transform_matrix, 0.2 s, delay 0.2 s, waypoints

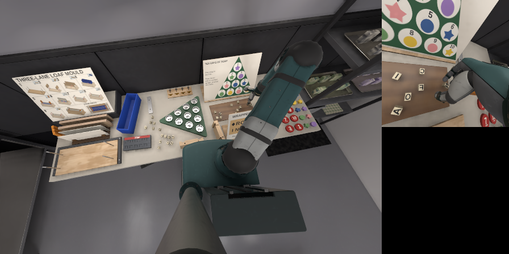R 508 -286 83, -28 12 -95, 83 -47 -30, 20, tips 15 22 124, 15 71 126, 7 43 74. Base. Head -3 68. Camera -3 170 893, 37 -2 -93, -5 -100 0
matrix: 0.480 0.832 -0.278 0.508 0.877 -0.467 0.118 -0.286 -0.031 -0.300 -0.953 0.083; gripper: 0.020; thumb: 0.015 0.022 0.124; index: 0.015 0.071 0.126; middle: 0.007 0.043 0.074
base: 0.000 0.000 0.000
head: -0.046 1.187

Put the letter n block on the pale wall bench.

matrix: 0.481 0.837 -0.262 0.514 0.876 -0.474 0.092 -0.327 -0.047 -0.274 -0.961 0.069; gripper: 0.021; thumb: 0.015 0.023 0.124; middle: 0.007 0.043 0.073
